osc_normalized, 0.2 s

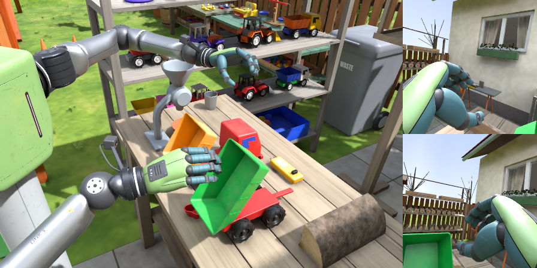R 593 69 310, 52 72 -45, 64 1 77, 36, tips 15 20 124, 21 71 126, 4 71 125, -12 71 122, -28 68 109. L 570 409 377, 64 -64 -42, -73 -34 -59, 53, tips 15 -13 124, 21 -81 125, 4 -81 125, -12 -82 122, -27 -84 109. Camera 778 -416 731, -31 77 -55, 93 38 0

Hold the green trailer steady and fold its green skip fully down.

[-0.011, 0.094, -0.080, -0.066, -0.155, 0.057, 0.44, 0.000, 0.021, 0.000, 0.000, -0.026, 0.000, 0.000, -0.020, 0.000, 0.000, -0.020, 0.000, -0.001, -0.020, 0.000, 0.130, -0.046, -0.072, 0.195, -0.102, -0.176, -0.12, 0.000, 0.000, 0.000, 0.000, 0.000, 0.000, 0.000, 0.000, 0.000, 0.000, 0.000, 0.000, 0.000, 0.000, 0.000]
